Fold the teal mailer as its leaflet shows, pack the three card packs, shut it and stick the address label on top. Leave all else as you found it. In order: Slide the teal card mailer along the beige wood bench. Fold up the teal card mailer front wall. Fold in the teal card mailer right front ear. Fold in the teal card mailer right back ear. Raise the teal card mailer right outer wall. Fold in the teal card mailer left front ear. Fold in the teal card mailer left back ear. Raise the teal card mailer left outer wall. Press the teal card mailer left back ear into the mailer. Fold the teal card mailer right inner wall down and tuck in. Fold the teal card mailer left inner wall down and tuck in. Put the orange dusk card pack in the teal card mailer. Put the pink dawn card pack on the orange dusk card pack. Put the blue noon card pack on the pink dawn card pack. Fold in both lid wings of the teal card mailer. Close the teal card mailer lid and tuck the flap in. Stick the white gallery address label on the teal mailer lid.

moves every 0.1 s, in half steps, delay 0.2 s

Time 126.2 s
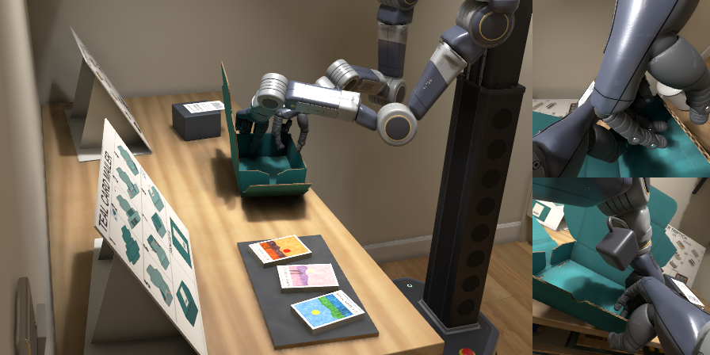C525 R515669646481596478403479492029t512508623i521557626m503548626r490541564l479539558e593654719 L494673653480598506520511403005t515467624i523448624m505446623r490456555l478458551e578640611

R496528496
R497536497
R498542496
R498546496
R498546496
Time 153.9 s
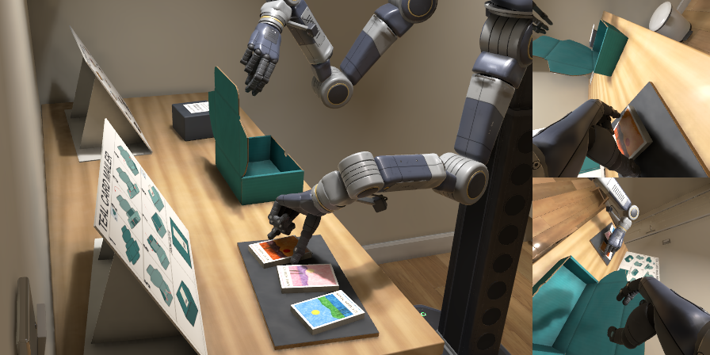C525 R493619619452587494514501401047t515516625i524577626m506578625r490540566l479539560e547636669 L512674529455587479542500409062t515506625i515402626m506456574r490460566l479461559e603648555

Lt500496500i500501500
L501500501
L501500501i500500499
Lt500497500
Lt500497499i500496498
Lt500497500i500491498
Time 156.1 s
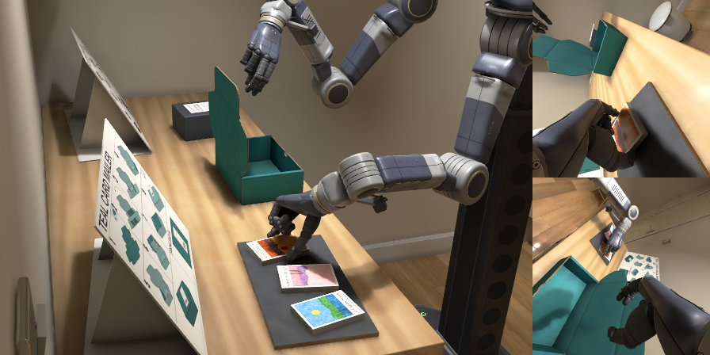C525 R493619619452587494514501401047t515516625i524577626m506578625r490540566l479539560e547636669 L512675529455587479542500409045t515487625i515399625m506456574r490460566l479461559e603648556

Lt501483498i501515503m500500497r500500497l501499497
Lm500500497r500500497l501499498
Lm500500497r500500497l501499498
L504492501m500500497r500500497l500500498
L512464505
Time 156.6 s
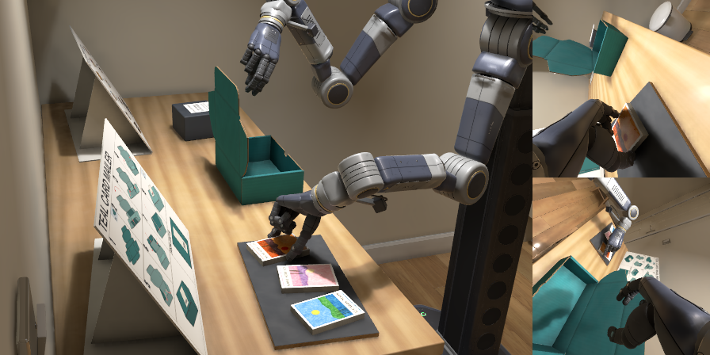C525 R493619619452587494514501401047t515516625i524577626m506578625r490540566l479539560e547636669 L512674529455587479542500409043t516487624i515402626m506456570r490460562l479460556e603648556

L516434512m500500497r500499497l500500498
L519426530
L517434550t501483498m500500497r500499498l500499498
L514456574500502500500
L511472590500504500500m500499498r500499498
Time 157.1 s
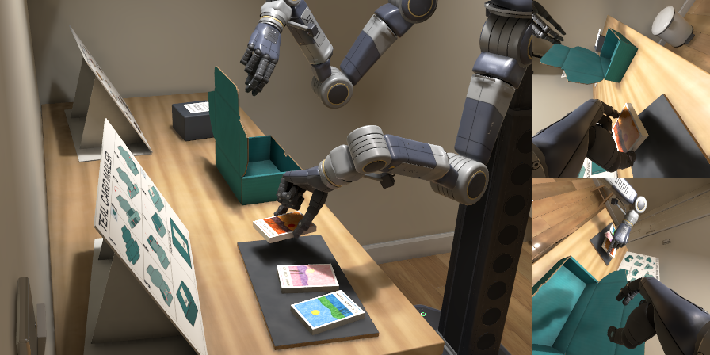C525 R493619619452587494514501401047t515516625i524577626m506578625r490540566l479539560e547636669 L515661533455587479542500409043t516487624i516403626m506456565r490459558l479460553e603648556

L508480596500504500500
L507480595
L505482596500504500500
L502484596
L500484596501504501500
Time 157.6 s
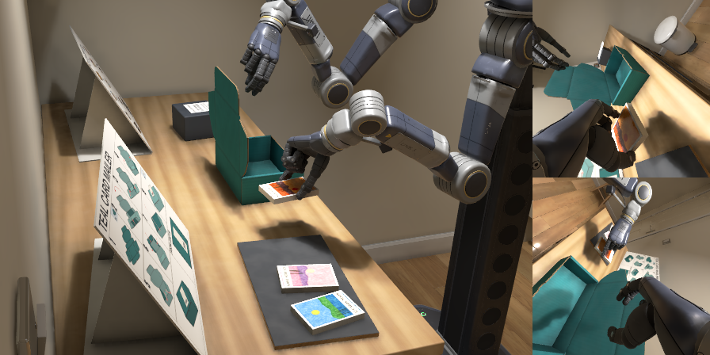C525 R493619619452587494514501401047t515516625i524577626m506578625r490540566l479539560e547636669 L517654558454587480540499408043t516487625i516403626m506455563r490458556l478459551e607650562

L498484595
L495486595501502501500
L491490597500504500500
L484494596500504500500
L477500592
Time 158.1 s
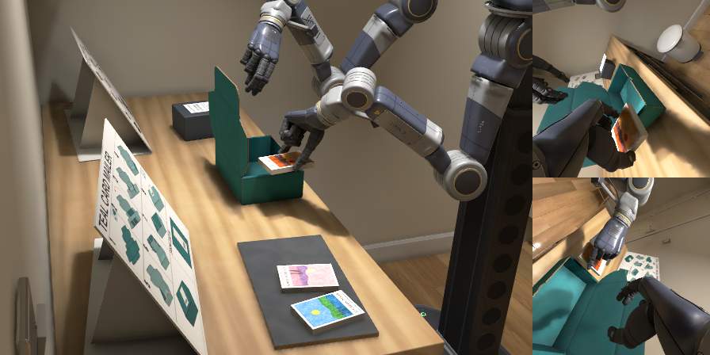C525 R493619619452587494514501401047t515516625i524577626m506578625r490540566l479539560e547636669 L516650585454587481537500407043t516487625i516403626m506455563r490458556l478459551e607651567

L467506588501504501500
L461512586i499513502r499499500l500499499
L453518579500504500500
L453520568
L472512537
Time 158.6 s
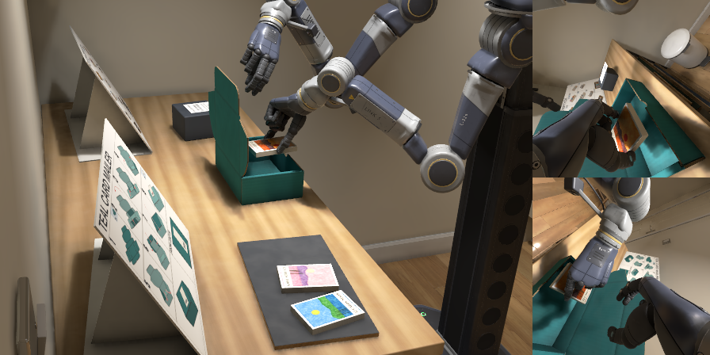C525 R493619619452587494514501401047t515516625i524577626m506578625r490540566l479539560e547636669 L507652610453587483534500406043t516487625i515403626m506455563r490458556l478458551e598648569

hold
L503498497
hold
L501500499t500486498i501511501
Lt500494499i501506499
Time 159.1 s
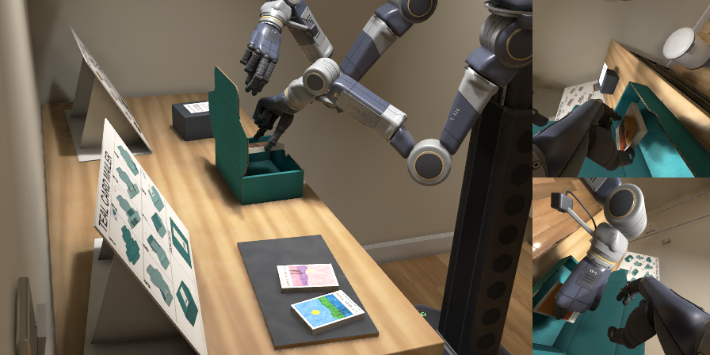C525 R493619619452587494514501401047t515516625i524577626m506578625r490540566l479539560e547636669 L502655617453587483533500406027t516477624i515414628m506455563r490457556l478458551e592646571

Lt499506502i500483497m500501511r501503510l501503509
Lt499504502i499485496
Lt499502501i499496496
Lt500497500i500492497
Lt500496500i500498499m500500501
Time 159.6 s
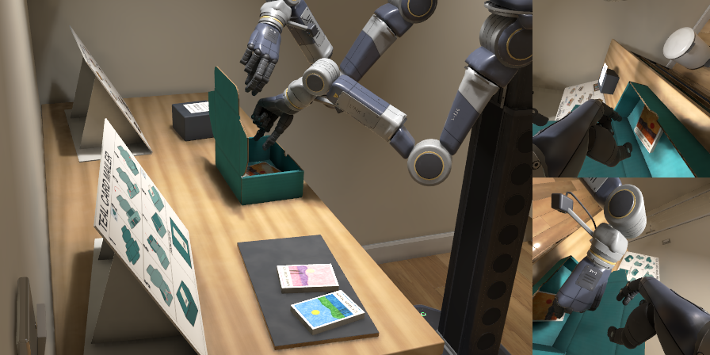C525 R493619619452587494514501401047t515516625i524577626m506578625r490540566l479539560e547636669 L501655617453587483533500406025t515474624i515411627m506457573r490460565l479461559e592646571

Li501504500
Li500505500
Lt500498500i500505500
Li500505500
hold
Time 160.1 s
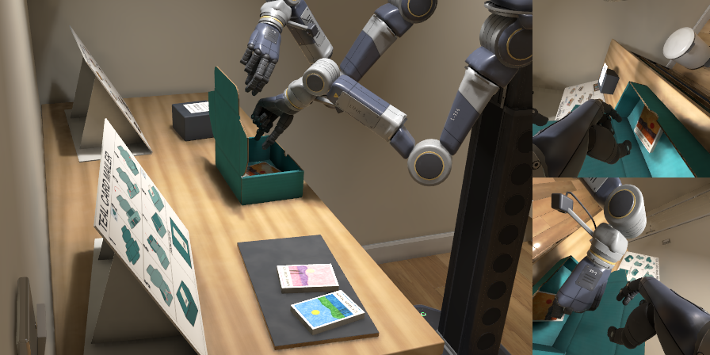C525 R493619619452587494514501401047t515516625i524577626m506578625r490540566l479539560e547636669 L501655617453587483533500406020t515470624i515414625m506457574r491460566l479461560e592646571

Lt500498500i500505500
Li500505500
Li500505500
Lt500498500i500505500
Lt500497500i500505500
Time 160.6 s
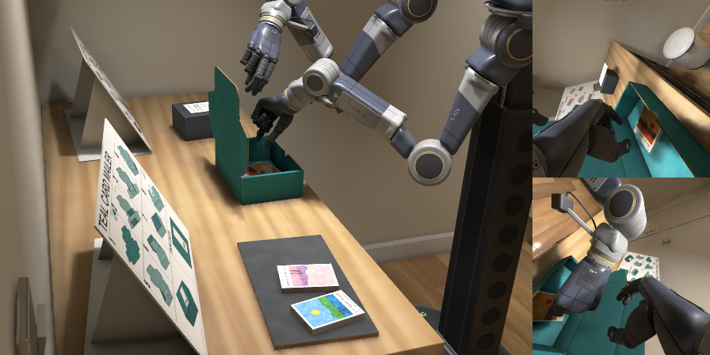C525 R493619619452587494514501401047t515516625i524577626m506578625r490540566l479539560e547636669 L501655617453587483533500406013t516467624i515422625m506457574r491460566l479461560e592646571

Li500505500
Lt500497500i500505500
Lt499497500i499505500
Lt499497500i499505500
Lt500497500i500506500
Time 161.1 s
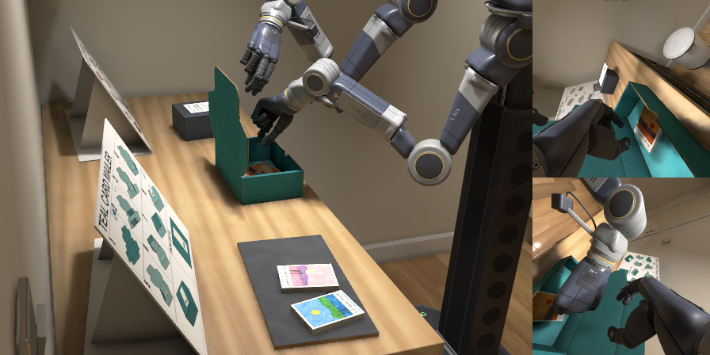C525 R493619619452587494514501401047t515516625i524577626m506578625r490540566l479539560e547636669 L501655617453587483533500406006t516464624i515429626m506457574r491460566l479461560e592646571

Lt500497500i501506500
Lt500496500i501506500
Li501506500
Li500506500
Li500506500
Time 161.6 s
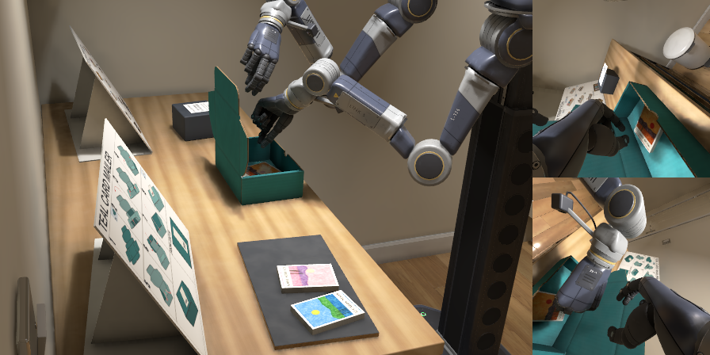C525 R493619619452587494514501401047t515516625i524577626m506578625r490540566l479539560e547636669 L501655617453587483533500406000t515459624i516437626m506457574r491460566l479461560e592646571

L502506504501494499500t500514500i499495500
L499516513504484493500t500522500i499485499
L497524519507478490500t500526500i499478500
L495526520507476490500t500528500i500474500
L497530519505478491500t500526500i500473500
